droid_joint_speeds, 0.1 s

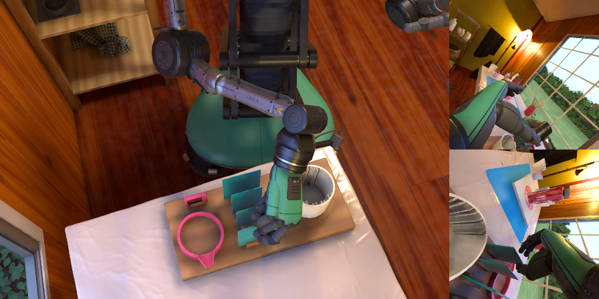R joints 57 0 -46 78 -12 -91 11, 633 -47 885, 16 -59 -79, 96 27 0, 19, tips 15 30 125, 23 64 125, 6 64 125, -10 40 66, -22 39 60. L joints 11 21 31 142 74 -66 59, 439 217 1142, 35 -93 -13, -93 -33 -17, 96, tips 15 12 123, 21 -106 124, 4 -106 125, -13 -107 122, -28 -104 102. Torso joints 216. Camera 880 -88 1716, -44 -3 -90, 0 100 -3

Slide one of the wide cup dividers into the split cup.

[-0.05, 0.00, -0.03, -0.06, -0.03, 0.09, 0.06, 0.81, 0.000, 0.000, 0.000, 0.000, 0.000, 0.000, 0.000, 0.000, 0.000, 0.000, 0.000, 0.000, 0.000, 0.000, 0.000, 0.00, 0.00, 0.00, 0.00, 0.00, 0.00, 0.00, 0.00, 0.000, 0.000, 0.000, 0.000, 0.000, 0.000, 0.000, 0.000, 0.000, 0.000, 0.000, 0.000, 0.000, 0.000, 0.000, 0.000]
